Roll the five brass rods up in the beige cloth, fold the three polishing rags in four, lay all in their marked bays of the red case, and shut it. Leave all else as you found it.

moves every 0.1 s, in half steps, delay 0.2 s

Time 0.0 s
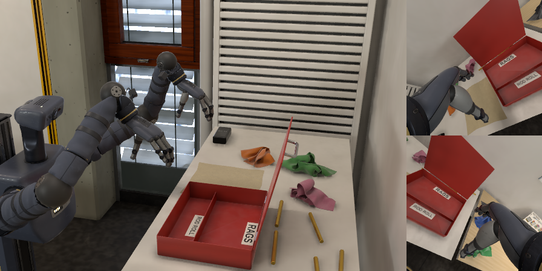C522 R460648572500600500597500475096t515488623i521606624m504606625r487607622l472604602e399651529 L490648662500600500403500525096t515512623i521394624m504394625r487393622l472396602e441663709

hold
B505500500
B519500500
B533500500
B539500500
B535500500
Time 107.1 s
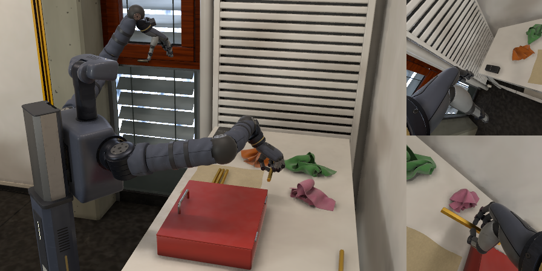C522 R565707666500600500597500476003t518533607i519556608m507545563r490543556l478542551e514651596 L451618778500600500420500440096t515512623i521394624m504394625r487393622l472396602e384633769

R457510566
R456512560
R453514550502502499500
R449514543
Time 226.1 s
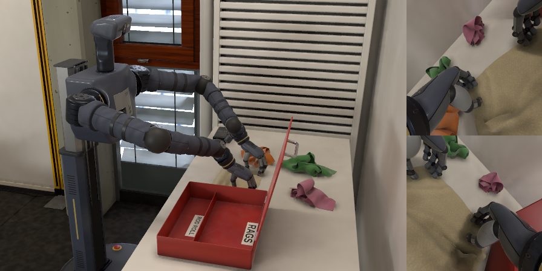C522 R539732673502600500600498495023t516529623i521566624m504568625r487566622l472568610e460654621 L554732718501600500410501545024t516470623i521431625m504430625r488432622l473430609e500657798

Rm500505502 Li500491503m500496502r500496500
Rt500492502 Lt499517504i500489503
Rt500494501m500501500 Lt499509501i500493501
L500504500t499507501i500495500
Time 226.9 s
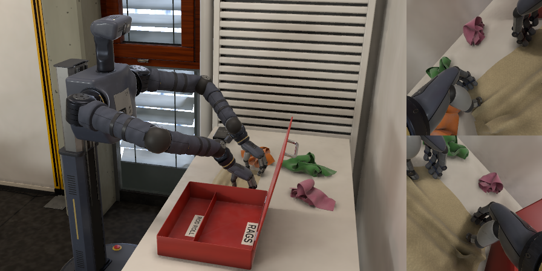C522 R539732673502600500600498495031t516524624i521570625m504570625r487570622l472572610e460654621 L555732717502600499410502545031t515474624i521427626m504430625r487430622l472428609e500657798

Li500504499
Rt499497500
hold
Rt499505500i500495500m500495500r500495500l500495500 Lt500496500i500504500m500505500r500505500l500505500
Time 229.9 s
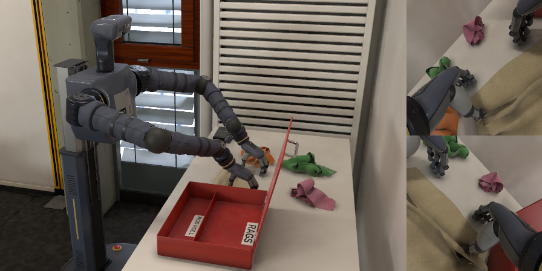C522 R539732673502600500600498495064t515502623i521581625m504581625r487582621l472584609e460654621 L555732717502600499411502545065t514498623i521419625m504419625r487418622l473416609e500657798

Rt499507501 Lt501489500i500507499m500504499r500507500l500507500
Rt499507500 Lt501482499i500511499m500507499r500507500l500507500
Rt500507500 Lt501477498i500513498m500507499r500506500l500505500
Rt500507500 Lt500499500i500494501m500497501r500495500l500494500
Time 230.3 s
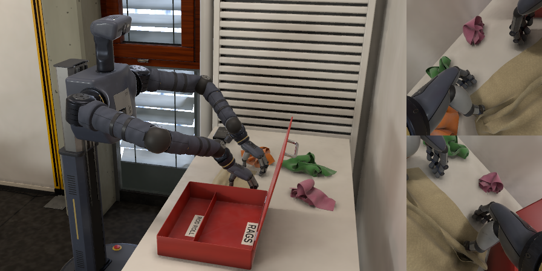C522 R539732673502600500600498495059t514507624i521581625m504581625r487582621l473584609e460654621 L554732718501600500410501544055t515491624i521423625m504421625r487422622l473421609e500657798

Lt500508500i500490501m500494501r500493500l500494500
Rt501505500 Lt499514501l500494500
Lt500512501
Lt500509500
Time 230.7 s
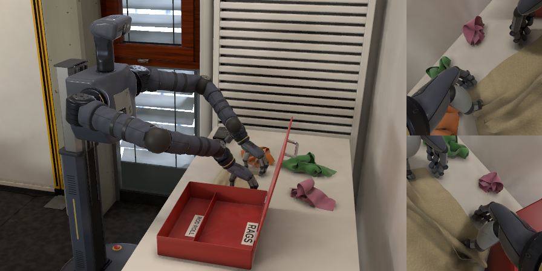C522 R539732673502600500600498495054t514512624i521581625m504581625r487582621l473584609e460654621 L555732718501600500410502544047t515483624i521421626m504420625r487420622l472417609e500657798

hold
Rt501501501
Lt500502500
Rt501500501 Lt500501500
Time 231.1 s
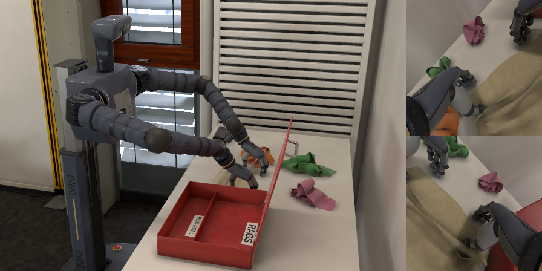C522 R539732673502600500600498495052t514514624i521581625m504581625r487582621l473584609e460654621 L555732718501600500410501544058t515492624i521419625m504419625r487418622l472416609e500657798

R500506500501500497500 L500504500t500500501
L498506501499500498500t500499501
R498510501t501500500 L498508501t500498501
R498510501499500498500t502499500 L498510501499500498500e499496503
Lt501498500e500498500
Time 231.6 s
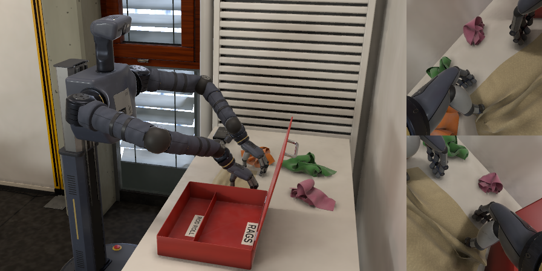C522 R539732673503600501600497495052t514514625i521581625m504581625r487582621l473584609e460654621 L554732718502600499410502544057t515491625i521419625m504419625r487418622l472416609e500657798

Rt502497500 Lt501498500
Lt501497500
Rt502497500
Rt502496500 Lt501497500
Lt501496500
Rt501501500i500496500m500496500r500496500l500496500 Lt501495500i500504500m500504500r500504500l500503500
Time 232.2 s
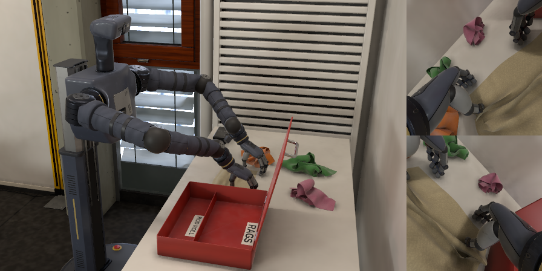C522 R539732673503600500600497495052t515514624i521581625m504581625r487582621l473584609e459654621 L554732718502600499410502544056t514490625i521419625m504419625r487418622l472416609e500656798

Rt501508500m500498500r500494500l500494500 Ll500504500
Rt501520497i500490499m500495499l500494500 Li500503500
R500510500501500497500t503533492i499484497m500492498r500495500l500495500
Rt500497500i500501500m500499500r500501500l500501500 L502510499499500498500t501495500
Rt499483503
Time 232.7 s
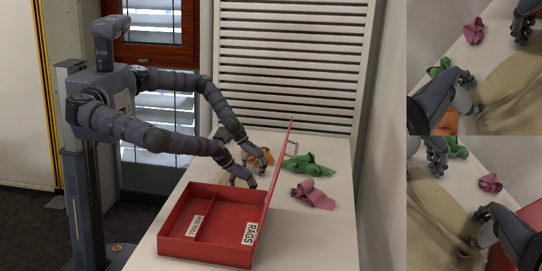C522 R538732673503600500600497495036t515525623i521574625m504577625r487577621l473578609e459654621 L554732718502600499410502544051t514489625i521423625m504423625r487422622l472420609e500656798

Rt499478504i501512502 Lt501496500i500502500m500501500r500505500l500505500
Rt499485503i500505501 Lt502484498i500508499m500504499r500506500l500507500
R500510500t500489501i500501500 Lt502473495i500514497m500508498r500506500
Rt500489501i500499500 Lt503469494i500515497m500509498r500504500l500504500
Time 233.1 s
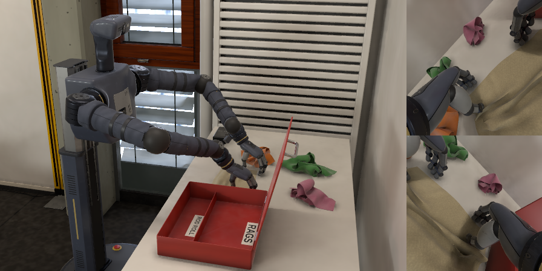C522 R539732673504600500600496495041t515522624i521578625m504577625r487578621l473579609e459654621 L554732718502600499410503545050t514489625i521423625m504423625r487424622l472423609e500656798

Rt500490501 Lt500505501i500493501m500496501r500495500l500494500
Rt499490501 Lt499518504
L500504500t499520504i500483503m500490503
Rt499492500 Lt499516502m500496501
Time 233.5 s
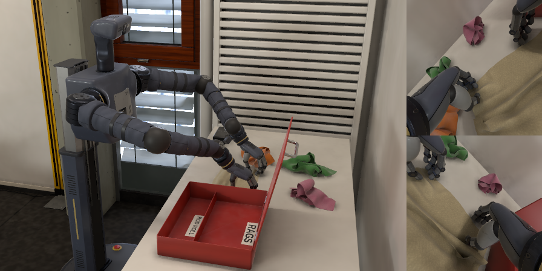C522 R539732673504600501600496495045t515517624i521578625m504577625r487578621l473580609e459654621 L554732717503600499411503545023t516468622i521432624m504428624r487426622l472424610e500657798

Rt500502500i500495500m500496500r500496500l500496500 L501510502500500500500t500503501i500501500m500501500r500505500l500505500
Rt500504500 Lt500493499i500507499m500504499r500507500l500507500
Rt500505500 Lt501481496i500513498m500506498
R500512500499500498500t500505500 L501512502499500498500t503470491i500516497m500508498
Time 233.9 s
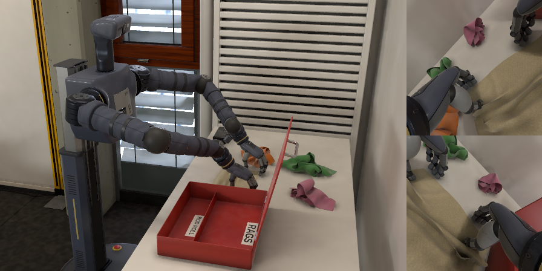C522 R539732673504600501600496495046t515515625i521575626m504575625r487576621l473578609e459654621 L554732717503600499411503545042t515480624i521422626m504422626r487425622l472423610e500657798

Rt501506500i500497500m500499500r500494500l500494500 Lt500506501i500500501m500502500r500498500l500498500
Rt502517497i500491498m500496499r500493500 Li500494501
Rt503528493i499486496m500492498l500494500 Li500490502m500497502
Rt501502500i500503500m500501500r500499500l500499500 Lt499513502i500492501
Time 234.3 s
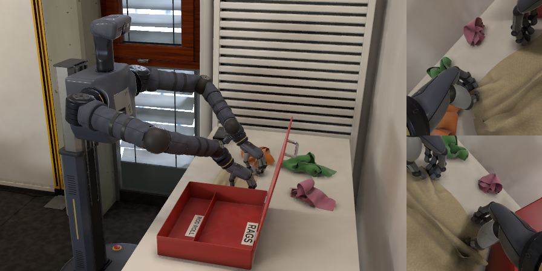C522 R538732674504600500600496495040t514517625i521571625m504573625r487571621l472573609e459654621 L554732718504600498411505545017t516464621i521435624m504429624r487428622l472426610e499657799

Rt500490502r500506500l500505500 Lt499512502i500498500
Rt499482504 Lt499512502i500501500
Rt499484503i500504501 Lt499513502
Rt499485502 Lt499513502m500501500
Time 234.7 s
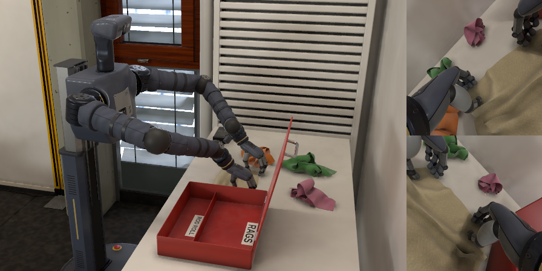C522 R539732673505600500600495495026t516530622i521571625m504572625r487571621l472572609e459655621 L555732717504600498411505545032t515473623i521425625m504427626r487427622l472425610e500657799

Rt499486502 Lt499512502
Lt499512501
Rt499489501
hold
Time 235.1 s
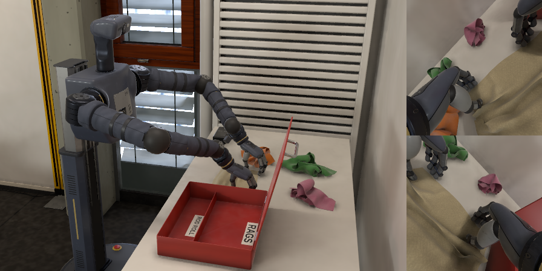C522 R539732673505600500600495495037t515521624i521573626m504573625r487574621l472575609e459654621 L555732717504600498411505545037t515479625i521427625m504427626r487427622l472425610e500657799

Lt500508501
hold
Rt500501501i500497500m500497501r500497500l500497500 Lt500498501i500503500m500503500r500503500l500503500
R499512498t500506499i500496499m500499500r500494500l500495500 Lt501494499i500504499m500503499r500507500l500507500
Rt501519496i500490498m500496499l500495500 Lt502481496i500510498m500506498
R502512499t503532490i500484496m500492497r500494500l500495500 L503512501t503469490i499516496m500509497r500506500l501506500
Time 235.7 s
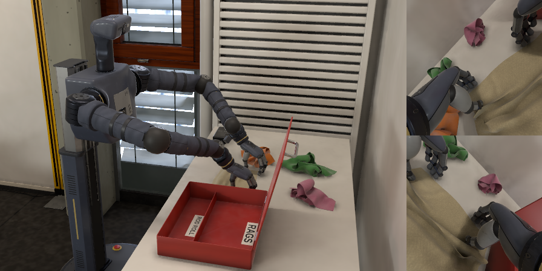C522 R539732673505600500600496495039t515519625i521572626m504573625r487573621l472575609e459654621 L554732717504600498411504545038t515481625i521427625m504428626r487427622l472425610e500657799

Rt503530490i500486496 Lt503473492i500513497
Rt499488503i500507502m500501501r500503500l500503500 Lt499511503i500493502m500496501r500496500l500496500
Rt498477507i500514503m500506503 Li501486504m500492503
Rt498475507i500516504m499507504 Lt498524506i501484503m500490503
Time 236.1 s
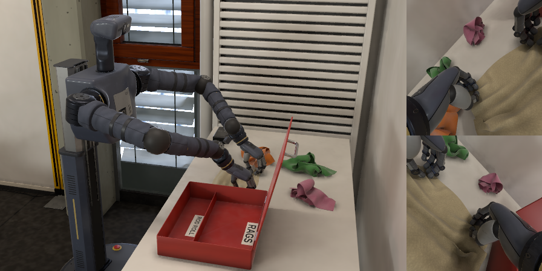C522 R539733673504600500600496495001t517545618i521558622m504565623r487566621l472568609e459655621 L555733718504600498411504545000t517455618i520442622m504437623r487435622l473433610e500657799

R502506499i500508502m500504502 Lt499515503i500490502m500496502
Rt500488502i500501500m499500500 Lt499513502i500497500m499500500
R500510500i500497499m500499499 L500510500t499512502i500503500m500502500
Rt500490501 Lt499512501
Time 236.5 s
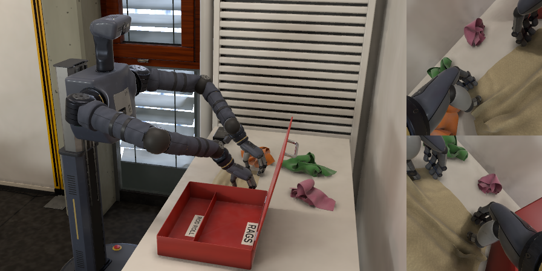C522 R539732673505600500600495495029t515528624i521573626m504571626r487570621l472572609e459655621 L555732717504600498411505545028t515471623i521427626m504428626r487430622l472428610e500657799

Rt499490501i500498500 Lt499512502
Lt500512502
hold
Rt500497501i500499500r500497500l500497500 L499512503t500504501i500502500m500501500r500504500l500504500
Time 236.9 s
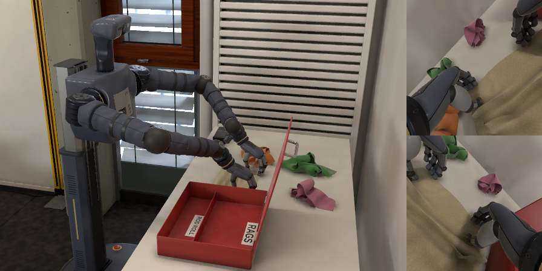C522 R539732673505600500600495495032t515523624i521570626m504570625r487571621l472572609e459654621 L555732717504600498411505545030t515476624i521430626m504430626r487430622l472428610e500657798

Rt501509499i500494499m500497499r500494500l500494500 Lt501492499i499506499m500504499r500507500l500507500
R500512500t502522494i500488497m500494498l500494500 Lt501482495i499511497m500506498
Rt504533488i499482495m501490497r500495500l500496500 L501512502t502477493i499513497m500507498r500505499l501505500
Rt500496501i500503501m500500501r500499500l500499500 Lt500502501i500497501m500499501r500497499l501496500
R504504500t498484505i500510503r500503500l500503500 Lt499512503
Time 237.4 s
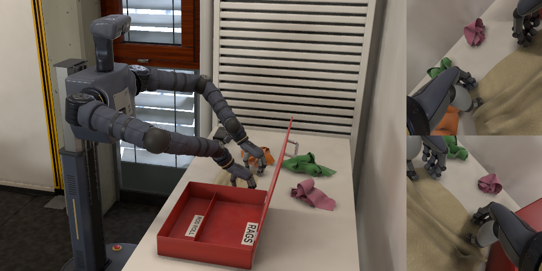C522 R539732673504600500600496495021t515530623i521564625m504568625r487566621l472568609e459655621 L554732717504600498411504545023t515472624i521435625m504434625r487436622l472434610e500657799

Rt498478506i501512503m500506503 L500504500t499515504i501489503m500494502r500495500
Rt499486503i501509502m500505502l500503500 Lt499512502i501493501m500496501
Rt499488502i500503500 Lt499510502i501497500m500498500
Rt499489502i500499500m500500499 Lt499511502m499500500
